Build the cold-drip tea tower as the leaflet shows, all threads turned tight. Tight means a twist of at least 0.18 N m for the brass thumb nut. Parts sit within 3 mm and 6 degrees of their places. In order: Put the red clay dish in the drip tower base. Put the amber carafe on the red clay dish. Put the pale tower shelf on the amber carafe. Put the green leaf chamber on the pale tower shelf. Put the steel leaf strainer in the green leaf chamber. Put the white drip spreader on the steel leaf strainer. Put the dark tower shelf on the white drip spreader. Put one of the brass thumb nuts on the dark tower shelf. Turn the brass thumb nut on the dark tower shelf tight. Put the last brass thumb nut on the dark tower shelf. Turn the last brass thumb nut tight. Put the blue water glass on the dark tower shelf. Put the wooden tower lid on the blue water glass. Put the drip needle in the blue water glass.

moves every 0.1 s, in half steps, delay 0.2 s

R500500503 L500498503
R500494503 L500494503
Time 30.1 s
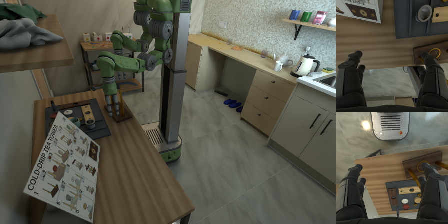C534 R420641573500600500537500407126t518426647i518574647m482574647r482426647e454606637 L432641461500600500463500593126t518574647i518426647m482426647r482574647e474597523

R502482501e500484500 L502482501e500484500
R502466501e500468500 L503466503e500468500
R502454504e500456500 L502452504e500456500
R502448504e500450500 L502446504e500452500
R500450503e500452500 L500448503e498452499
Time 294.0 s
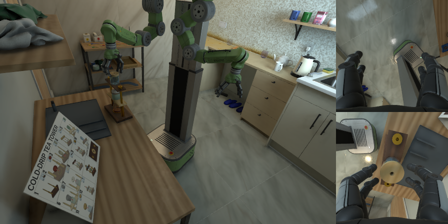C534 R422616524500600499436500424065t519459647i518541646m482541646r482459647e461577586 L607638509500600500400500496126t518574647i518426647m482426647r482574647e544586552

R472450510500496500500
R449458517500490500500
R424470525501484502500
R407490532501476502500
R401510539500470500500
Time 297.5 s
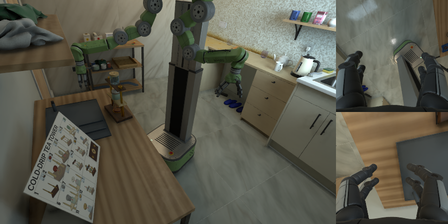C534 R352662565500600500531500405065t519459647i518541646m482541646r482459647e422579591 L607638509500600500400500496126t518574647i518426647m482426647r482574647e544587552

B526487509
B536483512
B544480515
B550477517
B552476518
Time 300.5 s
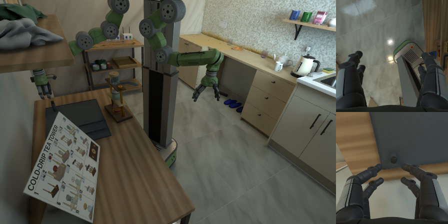C534 R307664519500600500536500407037t519473646i518526646m482526646r482474646e373579552 L567638493500600500401500484126t518574647i518426647m482426647r482574647e500587528

R502500501500506500500
R502500501499506502500
R502500501499506502500
R502500501500506500500
R501498502500506500500
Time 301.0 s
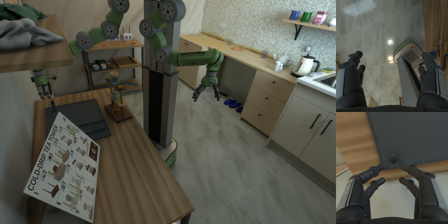C534 R308664519500600500531500405034t519474647i518525647m482525646r482475647e374580553 L567638493500600500401500484126t518574647i518426647m482426647r482574647e500587528

R502500501500506500500
R502500501500506500500
R502500499500506500500
R502500501500506500500
R502500501500506500500
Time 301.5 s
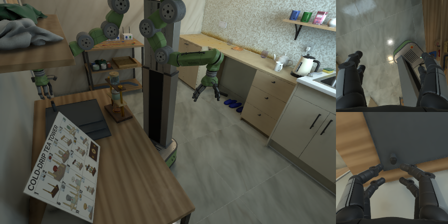C534 R308664519500600500525500403035t519474647i518525647m482525647r482475647e374580553 L567638493500600500401500484126t518574647i518426647m482426647r482574647e500587528

R503500503500506500500
R502500501500506500500
R502500501500506500500
R501498502500506500500
R501500502500506500500
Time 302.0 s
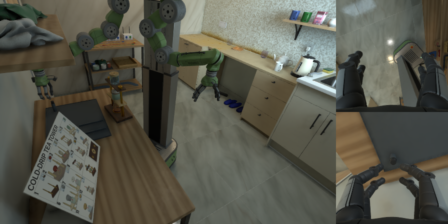C534 R308665519500600500520500402035t519474647i518525647m482525647r482475647e374580553 L567638493500600500401500484126t518574647i518426647m482426647r482574647e500587528

R502500501498506501500
R502500501498506501500
R502498501500506500500
R502498501500506500500
R502500501500506500500
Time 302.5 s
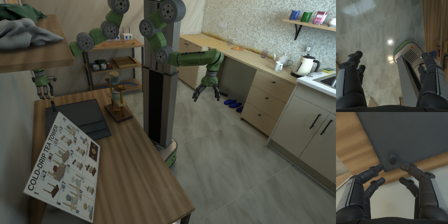C534 R308665519500600500514500401035t519474647i518525647m482525647r482475647e374581553 L567638493500600500401500484126t518574647i518426647m482426647r482574647e500587528

R502500501500506500500
R502500501500504500500
R502500501500504500500
R502500501501506502500
R502500501501506502500
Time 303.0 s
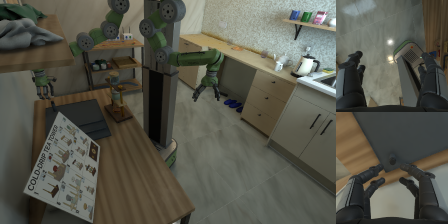C534 R308666519500600500509500400035t519474647i518525647m482525647r482475647e374581553 L567638493500600500401500484126t518574647i518426647m482426647r482574647e500587528

R502500501500506500500
R501498502500506500500
R502500501500506500500
R502500501500506500500
R502500501500506500500
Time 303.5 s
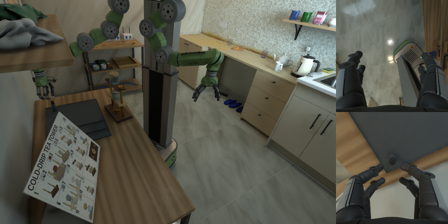C534 R308666520500600500504500400035t519474647i518525647m482525647r482475647e374581553 L567638493500600500401500484126t518574647i518426647m482426647r482574647e500587528

R501498502500506500500
R502500501500506500500
R502500501498506501500
R502500501498506501500
R501498502500506500500
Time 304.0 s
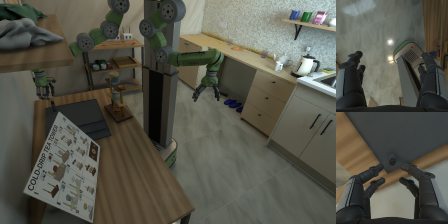C534 R308667520500600500498500400035t519474647i518525647m482525647r482475647e374582553 L567638493500600500401500484126t518574647i518426647m482426647r482574647e500587528

R502500501500506500500
R502500501500506500500
R502500501500506500500
R502500501500506500500
R502500501500506500500
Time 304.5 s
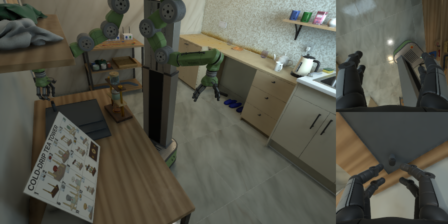C534 R308667520500600500492500400035t519474647i518525647m482525647r482475647e374582553 L567638493500600500401500484126t518574647i518426647m482426647r482574647e500587528

R502500501500506500500
R502500501500506500500
R502500501500506500500
R501502502501506502500
R501502502501506502500
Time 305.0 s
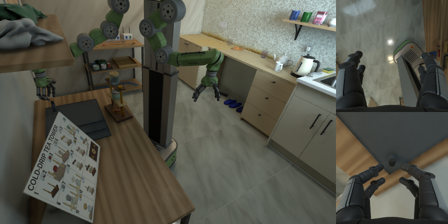C534 R308668520500600500487500401035t519474647i518525647m482525647r482475647e374582553 L567638493500600500401500484126t518574647i518426647m482426647r482574647e500587528

R502506501
R502510501498502501500
R503514503
R503516503
R502516501
